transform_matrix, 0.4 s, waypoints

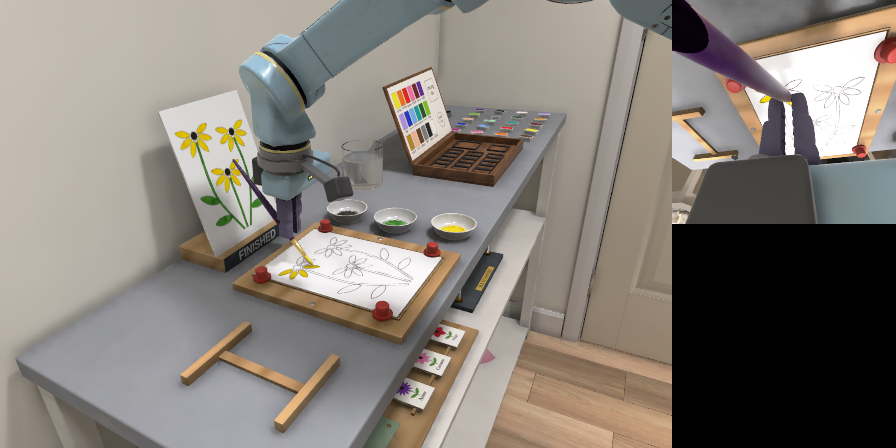R 670 201 70, 7 -1 -100, 1 -100 1, 7. Camera 304 664 355, 48 -76 -44, -86 -51 -5
matrix: 0.997 0.007 0.074 0.670 0.008 -1.000 -0.011 0.201 0.074 0.012 -0.997 0.070; gripper: 0.007

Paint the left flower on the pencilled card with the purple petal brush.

matrix: 0.997 0.007 0.073 0.681 0.008 -1.000 -0.012 0.200 0.073 0.012 -0.997 0.077; gripper: 0.000
